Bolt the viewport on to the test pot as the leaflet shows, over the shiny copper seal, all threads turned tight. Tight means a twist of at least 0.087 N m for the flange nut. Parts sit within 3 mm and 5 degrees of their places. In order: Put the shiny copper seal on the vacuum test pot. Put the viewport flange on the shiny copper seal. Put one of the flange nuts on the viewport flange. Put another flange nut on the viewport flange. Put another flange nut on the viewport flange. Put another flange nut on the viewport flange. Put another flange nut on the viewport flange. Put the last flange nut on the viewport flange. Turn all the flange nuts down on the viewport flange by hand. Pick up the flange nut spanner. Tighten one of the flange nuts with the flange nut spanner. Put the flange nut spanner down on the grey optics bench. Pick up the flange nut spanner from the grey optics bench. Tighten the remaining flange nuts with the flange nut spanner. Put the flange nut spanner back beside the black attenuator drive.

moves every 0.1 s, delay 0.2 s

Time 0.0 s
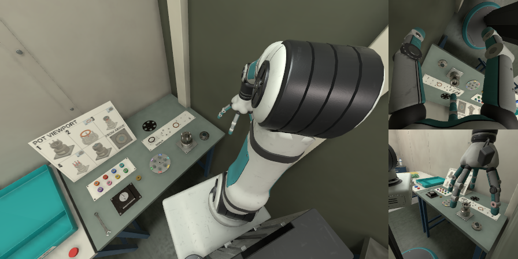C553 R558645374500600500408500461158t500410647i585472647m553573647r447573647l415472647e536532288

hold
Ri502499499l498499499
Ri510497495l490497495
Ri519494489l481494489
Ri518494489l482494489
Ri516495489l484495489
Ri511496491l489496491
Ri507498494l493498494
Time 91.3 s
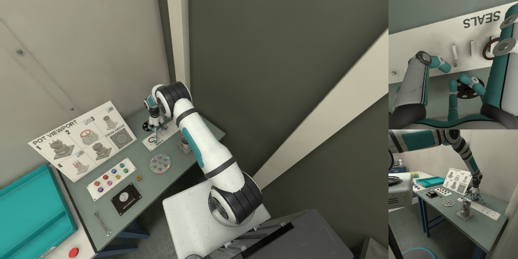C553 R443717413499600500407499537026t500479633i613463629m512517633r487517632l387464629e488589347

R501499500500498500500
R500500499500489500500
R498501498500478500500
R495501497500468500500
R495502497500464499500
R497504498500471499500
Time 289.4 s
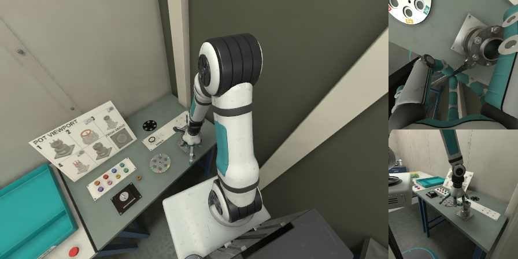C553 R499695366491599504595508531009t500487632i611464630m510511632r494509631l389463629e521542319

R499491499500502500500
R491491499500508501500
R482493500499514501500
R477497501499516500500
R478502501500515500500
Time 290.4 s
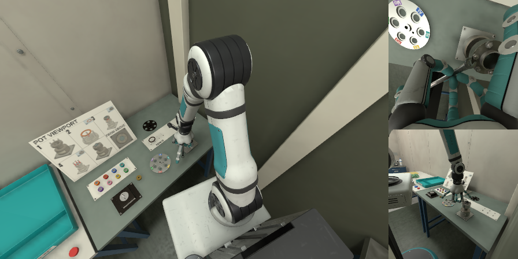C553 R489694367492600505600508505009t500487632i611464630m510511632r494509631l389463629e516543318

hold
R501500500
R501501500
R501501500
R501500501
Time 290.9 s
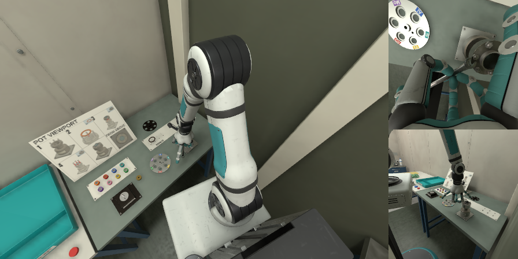C553 R489694367492599505600508505009t500487632i611464630m510511632r494509631l389463629e516543319

R500500502
R500500503
R500499504500501500500
R500499504500502500500
R498499502500507500500
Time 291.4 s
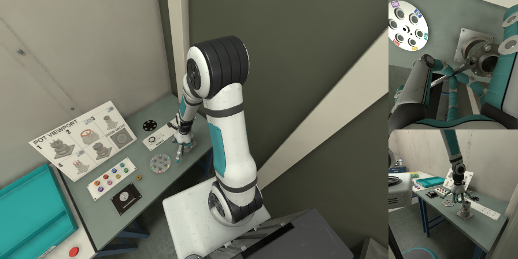C553 R488695369492599506600508504009t500487632i611464630m510511632r494509631l389463629e515544320

R495499501500514500500
R494499501501516500500
R495499501501514500500
R497499501500508501500
hold
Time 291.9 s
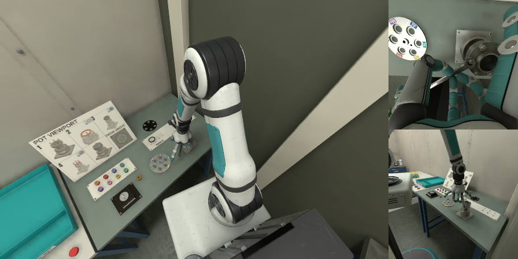C553 R486695370493600507599508485010t500487631i611464630m510511632r494510632l389463629e514544320

hold
R498499501501507500500
R496499501501512500500
R496499501500509500500
hold
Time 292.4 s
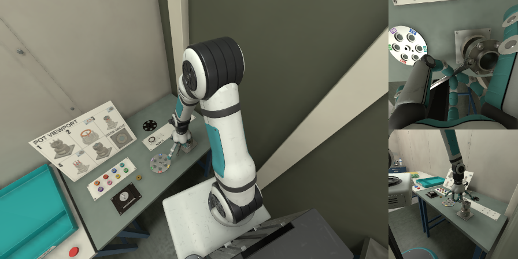C553 R485695370494599508596508474010t500487631i611464630m510511632r494510632l389463629e513544320

hold
hold
R503499500501493500500
R505499500500487500500
R504499500500491500500
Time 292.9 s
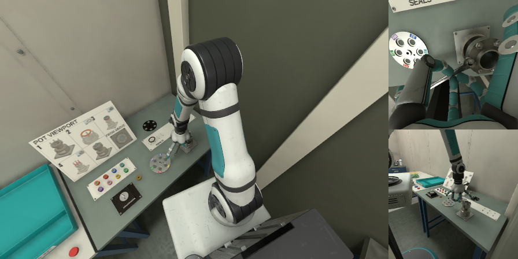C553 R484695370494599508595508470010t500488631i611464630m510511632r494510632l389463629e512545320

R502499499
R501499496
R502498495
R502499494
R501499493
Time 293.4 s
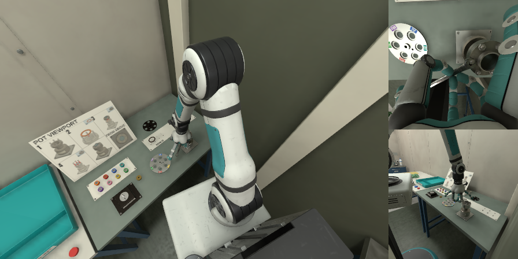C553 R485695369493599508598508480010t500487632i611464630m510511632r494509631l389463629e513544320

R501499495
hold
hold
R502491499500499500500
R502483500500496500500
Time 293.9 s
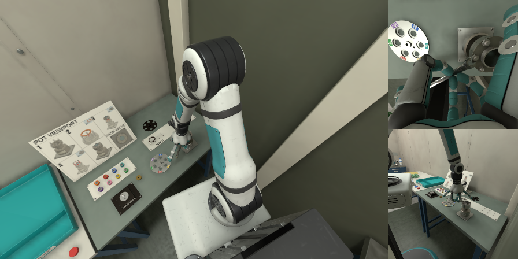C553 R486695367493599508598508480009t500487632i611464630m510511632r494509631l389463629e513544319

R504479504500488501500
R506481509500479501500
R507488514500471500500
R508496516500465500500
R509499517500461501500
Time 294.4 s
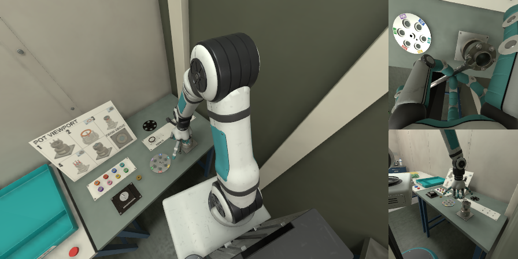C553 R487686371491599506599508510009t500487632i611464630m510511632r494509631l389463629e518541315

R509499518500458501500
R509499518500457500500
R509499518500458500500
R509499518500458500500
R509499517500458500500
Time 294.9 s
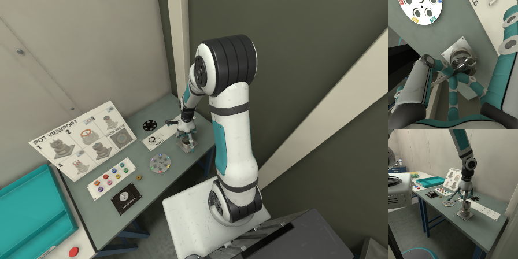C553 R492686381489599497564509577009t500487632i611464630m510511632r494509631l389463629e519544322

R509500518500458501500
R509499518500458501500
R509499518500457500500
R509499518500457500500
R508499518500458500500
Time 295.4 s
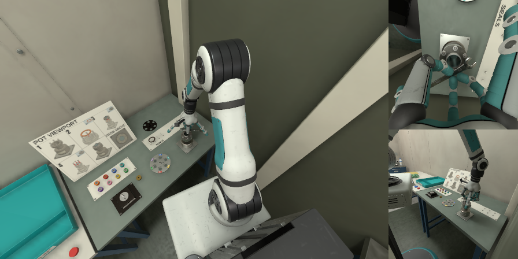C553 R496686390494599490488510599009t500487632i611464630m510511632r494509631l389463629e519549330

R508499517501458500500
R508500517501458500500
R509501516500459500500
R507507514500466500500
R505514511500474500500
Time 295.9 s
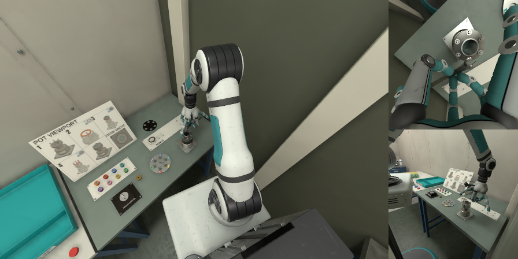C553 R501687400503599488421510560009t500487632i611464630m510511632r494509631l389463629e519554336

R504517506500485500500
R502515501501495500500
R501508499501499500500
R501502499
hold
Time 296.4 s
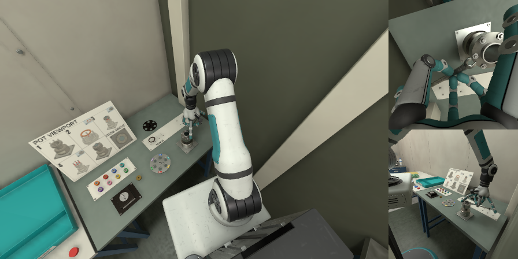C553 R502694403506599490408510538009t500487632i611464630m510511632r494509631l389463629e518559340

hold
R500500499
R500500498501500499500
R500500497
R500499496
R500500495
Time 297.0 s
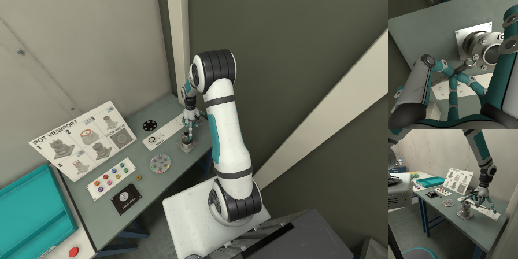C553 R502695403507599491408510538009t500487632i611464630m510511632r494509631l389463629e517559341

R500500495
R501499495500503500500
R502499495500507500500
R504499495500511500500
R506499496500512500500
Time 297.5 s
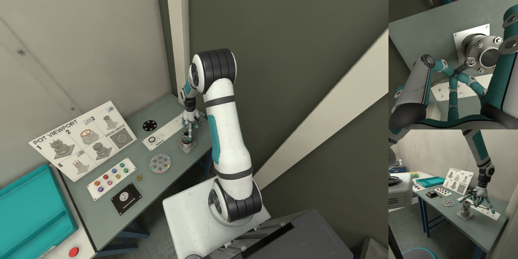C553 R502695401507599490410510541010t500487632i611464630m510511632r494509631l389463629e517558340

R504499497500508500500
hold
R502499499
hold
hold
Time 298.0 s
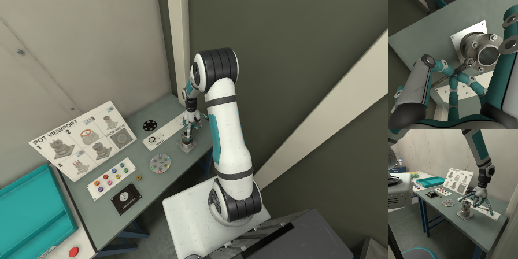C553 R503695400506599490416510553010t500488631i611464630m510511633r494510632l389463629e518558339

R500499500500493500500t500501499
R498499501500487500500r500496498
R498499501500490500500
hold
R501499502
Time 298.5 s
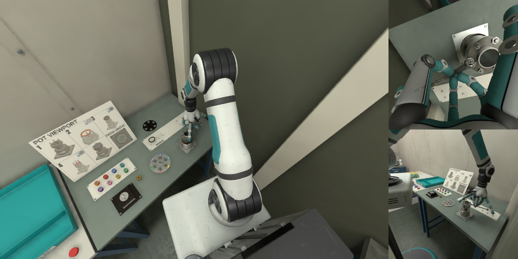C553 R502695401507599490410511543010t500487631i611464630m510511632r494509631l389463629e517558340

R502499503
R502499505
R502499506
R502499504
hold
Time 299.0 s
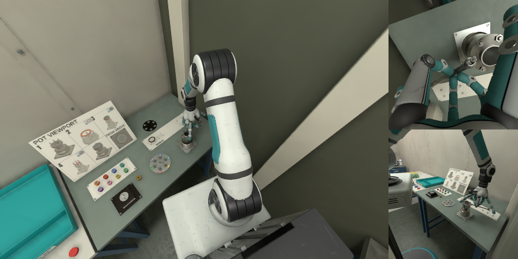C553 R502695402507599490410511542010t500487632i611464630m510511632r494509631l389463629e517559340

hold
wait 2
R501496499
R501491499
R501480499
R500471498
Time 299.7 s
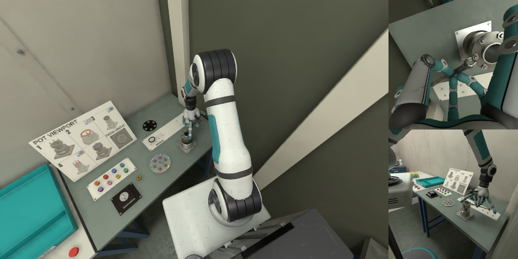C553 R503694403507599490410511542009t500487632i611464630m510511632r494509631l389463629e517559341

R495469492500498501500
R488473484500495501500
R479485473500492500500
R472498464500490500500
R468505459501489501500
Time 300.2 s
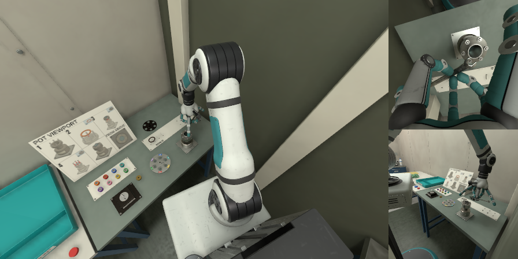C553 R498680398507599491408510538009t500487632i611464630m510511632r494509631l389463629e518551332

R468506458501489501500
R468507457500489501500
R468507458500489501500
R468506458500489502500
R468506458500489502500
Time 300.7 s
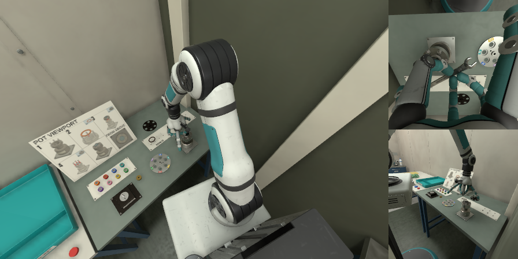C553 R479684374508600494402509516009t500487632i611464630m510511632r494509631l389463629e509545320

R468506458500489502500
R468506458500489502500
R469506458500488501500
R468506458500488501500
R468507458500489502500
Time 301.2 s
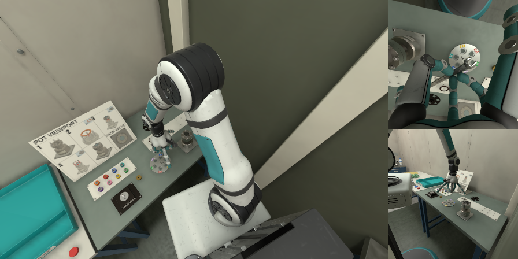C553 R462688354507600496400507496009t500487632i611464630m510511632r494509631l389463629e503544313

R468507458500489502500
R468506459500489502500
R468506459500489502500
R468506458500489502500
R468506458499489502500
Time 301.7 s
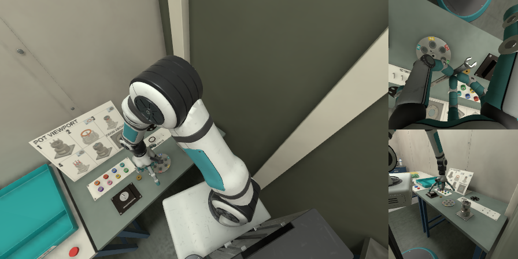C553 R444692331506600499403505475009t500487632i611464630m510511632r494509631l389463629e493546304

R468506458499489502500
R468506459500488502500
R468506459500488502500
R468506458499489501500
R468506458499489501500
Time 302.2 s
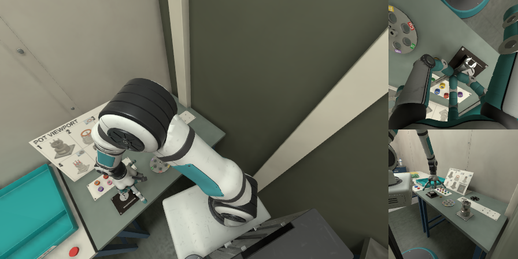C553 R423696306503600500412503453009t500487632i611464630m510511632r494508631l389463629e480551292

R468507459500489502500
R469506459499489502500
R469506459499488502500
R468506459499488502500
R469508460499489502500
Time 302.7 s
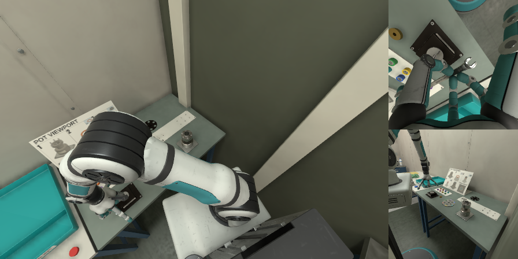C553 R405700284501600500424501435009t500487632i611464630m510511632r494508631l389463629e470559282

R475517467500492501500
R483527477500494501500
R492536489
R498539497499499501500
R501530500
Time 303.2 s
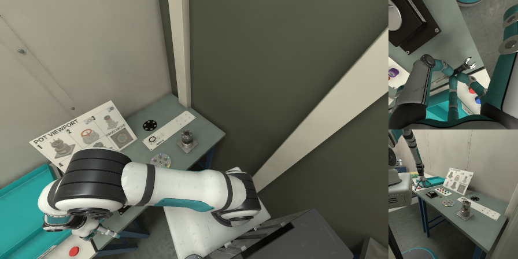C553 R393712269500600500434501425009t500487632i611464630m510511632r494508631l389463629e460573274

R501518501
R501507501
hold
hold
hold
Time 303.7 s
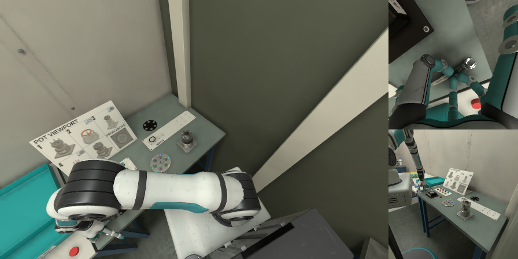C553 R393722269500600500434500424009t500487632i611464630m510511632r494508631l389463629e457579274

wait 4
Rt500501499r500499499
Rt500501500i500501500m500499500r500499500
R500499500t500499500i500500499m500501500r500501500
Ri500499500m501501500r499501500
Rt500498500i501499499m501502500r499502500
Rt500497500i502499499m502503500r497504500
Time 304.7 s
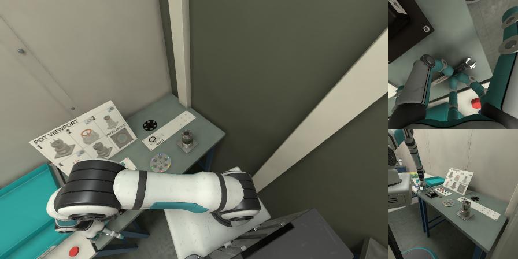C553 R393722269500600500434500425010t500486632i609465631m510511632r494509631l389463629e457579274

Rt500493500i501500500m503506500r495507501l499500500
Rt500493500i502500499m503507500r494508501
Ri501500500m502505500
Rt500497501i501500500
hold
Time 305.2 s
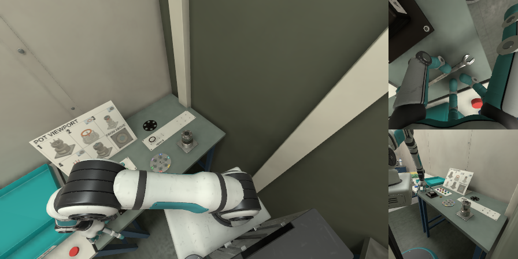C553 R393722269500600500434500425027t500478632i613463629m513518632r488517632l387463629e457579274

hold
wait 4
R502498500
R502496500
R501493500
R500490500
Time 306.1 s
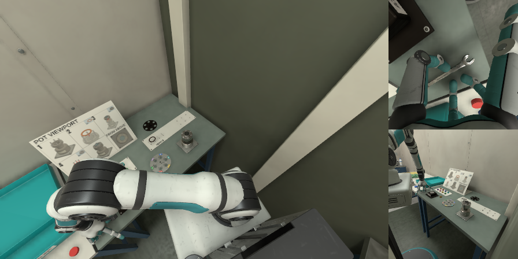C553 R393722269500600500434500425030t500477633i613463629m514519632r487518632l387463629e457579274

R501484500
R501475501
R501466501
R502458500
R502459500
